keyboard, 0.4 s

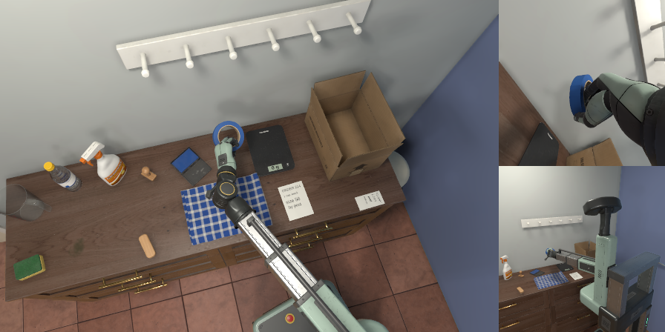R -62 1163 542, 34 72 60, -39 -47 79, 11, tips 15 34 124, 21 60 125, 3 60 125, -12 53 119. Camera 2218, 0 93 38, 100 0 0

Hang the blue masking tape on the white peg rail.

> d8 r76 s3 i11 e8 j9 x11
